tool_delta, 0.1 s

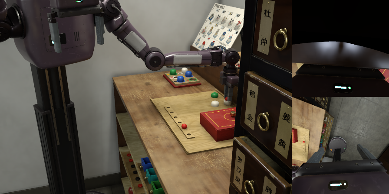R -176 180 793, 0 100 0, -79 0 -61, 110. L 382 613 1407, 0 100 0, 25 0 -97, 23. Base. Camera 1521, -1 39 92, 100 4 0

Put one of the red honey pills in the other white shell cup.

R500500500500500500500 L500500500500500500511 B500500500
